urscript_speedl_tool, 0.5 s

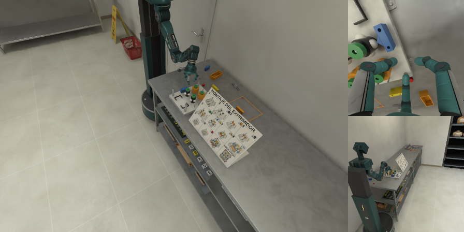R 161 908 1077, 6 100 2, 32 -3 95, 46, tips 0 -31 152, 28 16 153, -27 15 153. Base. Camera 1005, 3 79 61, 100 -3 0

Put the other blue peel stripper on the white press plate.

speedl(in_tool([-0.056, 0.201, 0.027, -0.03, -0.19, -0.65]), a=5)
rq_move(175)
set_thumb([0.000, 0.000, 0.000])
set_index([0.000, 0.000, 0.000])
set_middle([0.000, 0.000, 0.000])
set_base([0.000, 0.000, 0.000])
